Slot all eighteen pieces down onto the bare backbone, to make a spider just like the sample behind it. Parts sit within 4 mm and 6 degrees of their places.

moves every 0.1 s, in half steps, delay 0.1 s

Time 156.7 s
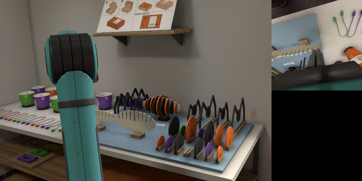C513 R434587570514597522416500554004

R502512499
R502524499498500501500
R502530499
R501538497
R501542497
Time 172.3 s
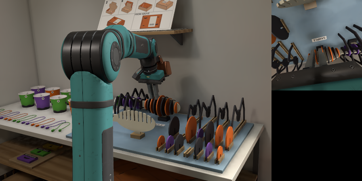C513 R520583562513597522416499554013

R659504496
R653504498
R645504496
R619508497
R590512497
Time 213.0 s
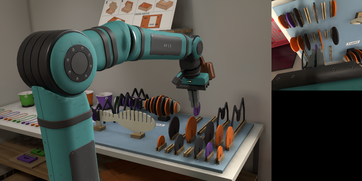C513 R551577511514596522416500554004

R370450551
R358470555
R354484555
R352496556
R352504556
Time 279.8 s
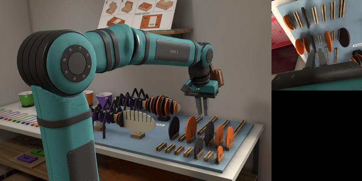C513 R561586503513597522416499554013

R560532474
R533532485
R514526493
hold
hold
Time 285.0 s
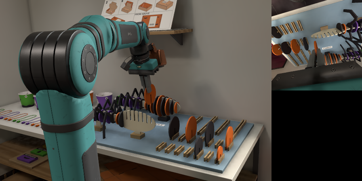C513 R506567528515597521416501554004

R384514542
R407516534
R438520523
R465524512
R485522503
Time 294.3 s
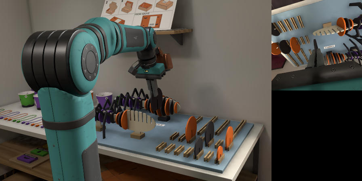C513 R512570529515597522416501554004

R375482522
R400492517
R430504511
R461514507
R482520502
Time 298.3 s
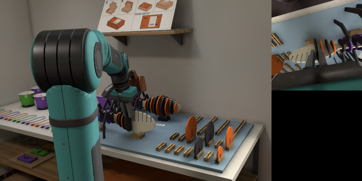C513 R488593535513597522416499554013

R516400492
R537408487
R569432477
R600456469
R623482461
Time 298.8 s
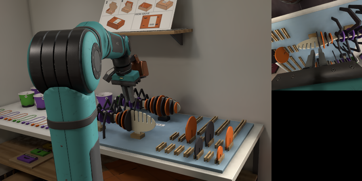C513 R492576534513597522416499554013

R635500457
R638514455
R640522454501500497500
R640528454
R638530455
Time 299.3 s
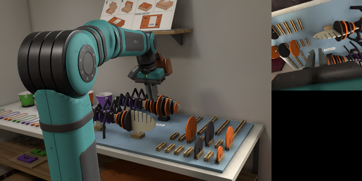C513 R517576525513597522416499554013

R635530457
R625532459
R603534467
R577536475
R545534484
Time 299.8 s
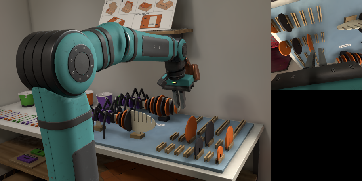C513 R541582516513597523416499554013

R523530492
R508520494
R502512496499500498500
hold
hold
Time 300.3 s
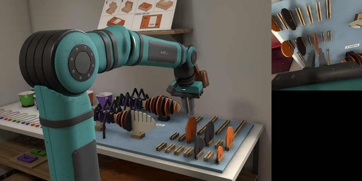C513 R547588514514597522416500554013

hold
hold
R497508499500500500505
R497518499
R497530499
R499536498
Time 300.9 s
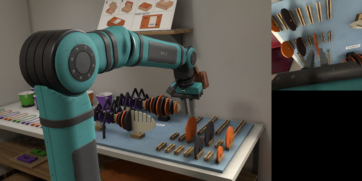C513 R547589514514597522416500554018

R499538498
R499538498
R499534498
R499526498
R499516498
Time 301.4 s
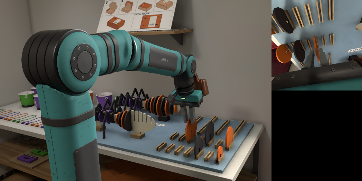C513 R547596514514597522416500554018

R499508498
hold
hold
hold
R499496498500500500482
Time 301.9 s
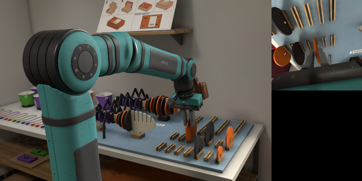C513 R547599514514597522416500554018

hold
hold
hold
R499496498
R499480498
R499460498
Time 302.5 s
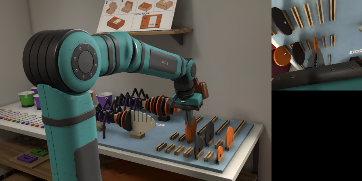C513 R547599514514597522416500554004

R497428499
R490404499
R464394507
R434396516
R400410527
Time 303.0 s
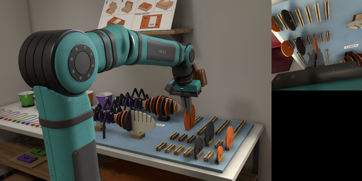C513 R545584515514597522416500554004

R376426535
R362440538
R355450540
R353458539
R353462539
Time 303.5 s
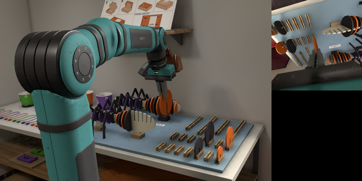C513 R521571523515597522416501554004

R356466537
R366470535
R391478528
R420490520
R453504512
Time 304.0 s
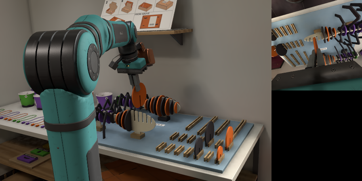C513 R496565531515597522416501554004

R475514505
R490516499
R496514498
hold
hold
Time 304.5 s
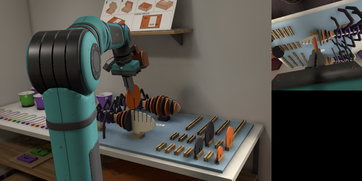C513 R492568533514597522416500554004

hold
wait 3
R502506499
R500514500
R500524500
R499530498
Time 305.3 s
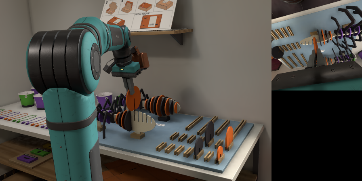C513 R492569533514597522416500554004

R501540497
R501548497
R501554497
R501556497
R501556497
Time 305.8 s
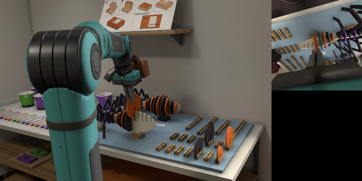C513 R492578533514597522416500554004

R501556497
R499556498
R499554498
R499546498
R501534497
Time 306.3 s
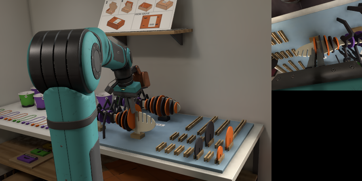C513 R492590533514597522416500554004

hold
R502508496
hold
hold
hold
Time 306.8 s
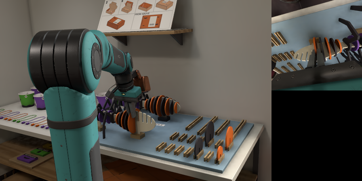C513 R492593533514597522416500554004

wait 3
R502498496
hold
hold
R502498496500500500510
R502498496500502500509
hold
hold
R499490498
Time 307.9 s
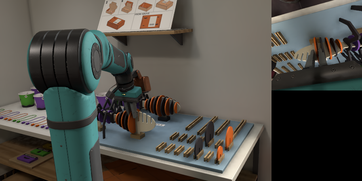C513 R492593533514597522416500554013

R499474498
R501448497
R501416497
R510400493
R527400489
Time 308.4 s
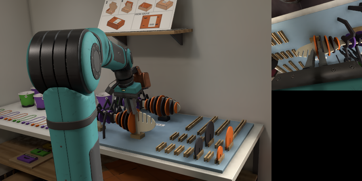C513 R492588533514597522416500554013

R554420480
R587446468
R616472458
R632494452
R638510450
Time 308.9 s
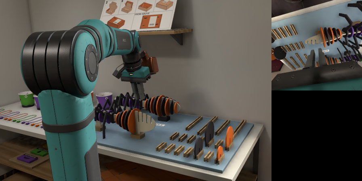C513 R503573528514597522416500554013

R640520449
R640528449
R640530449
R640532449
R640534449
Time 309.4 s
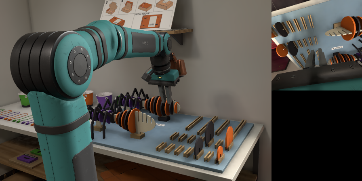C513 R529577518513597522416499554013

R638534450
R632534452
R616534458
R593536466
R562538477
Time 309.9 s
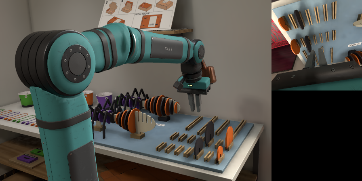C513 R552583508513597522416499554013

R534536487
R514528493
hold
hold
hold
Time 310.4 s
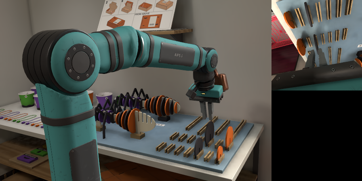C513 R563590504514597522416500554013

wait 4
R497498499
hold
hold
R497508499500498500505
R499520498
R500536500
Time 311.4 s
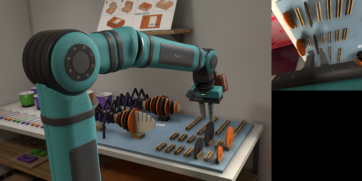C513 R562591504514597522416500554018

R499546498
R499544498
R499534498
R499520498
hold
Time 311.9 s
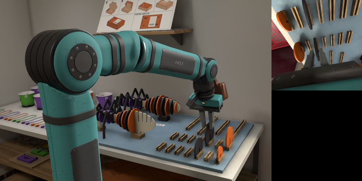C513 R563599504514597522415500553018

R499502498
hold
hold
R499498498502500499482
hold
hold
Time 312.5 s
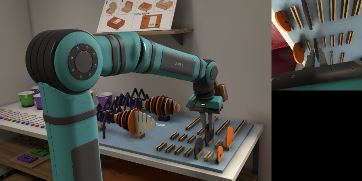C513 R563600504514597522415500553014

hold
R499488498
R499472498
R497444499500500500500
R496414501
R476398507
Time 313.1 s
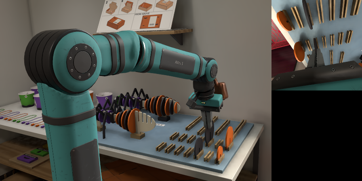C513 R563597504514596522416500554004

R448394516
R414406527
R386422536
R367440542
R357452546
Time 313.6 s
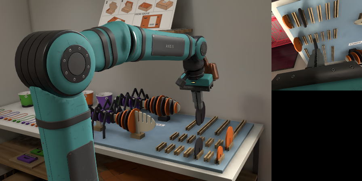C513 R553579508515596522416501554004

R353460546
R351466547
R351470547
R351470547
R355470547
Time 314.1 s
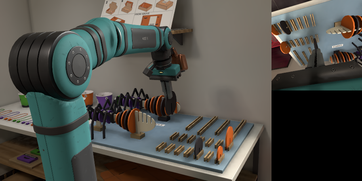C513 R528571518515596522416501554004

R360470543
R379476538
R404488529499498503500
R434500520
R463512510
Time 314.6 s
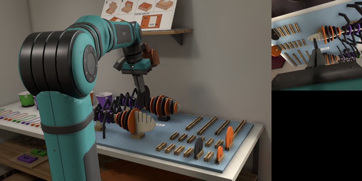C513 R500566528515596522416501554004

R483518504
R494516499
R499510498
hold
hold
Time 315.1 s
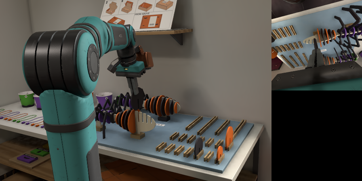C513 R496569530514597522415500553004

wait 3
R501498497
hold
hold
R501506497500502500500
R501514497
R501524497
R499532498500502500500
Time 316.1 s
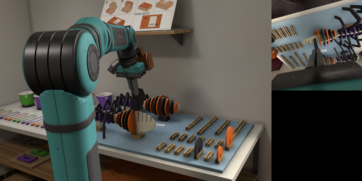C513 R496570530514597522415500553004

R499540498
R499546498
R501550497
R501552497
R501552497
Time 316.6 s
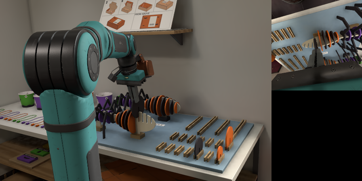C513 R496578530514597521416500554004

R501552497
R501552497
R501552497
R499542498
R499532498
